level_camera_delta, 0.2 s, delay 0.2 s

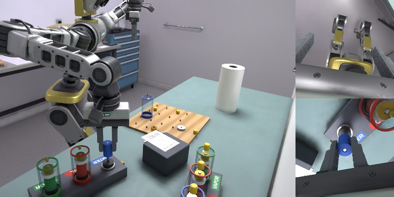R -91 374 537, 0 100 0, -99 0 -11, 23. L -61 189 1259, 0 100 0, 0 0 -100, 110. Base. Camera 476, 2 39 92, 100 -5 0

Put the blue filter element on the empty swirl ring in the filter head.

R500524500500500500493 L500500500 B500500500
